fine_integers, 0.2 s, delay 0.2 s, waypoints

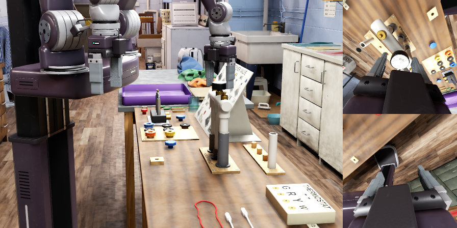R 234 -283 321, 0 0 -100, 0 -100 0, 94. L 415 157 262, 1 0 -100, -92 39 -1, 68. Base. Camera 759 -1335 527, -31 92 -23, 95 32 0
23413,-28328,32074,31415,2,-33,9400,41530,15677,26237,-17262,26112,-36,6817,0,0,0

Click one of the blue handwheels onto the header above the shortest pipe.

23358,-28329,32094,31414,2,-17,9400,40262,16302,33237,-17025,26270,-31,6817,79,-8,-8
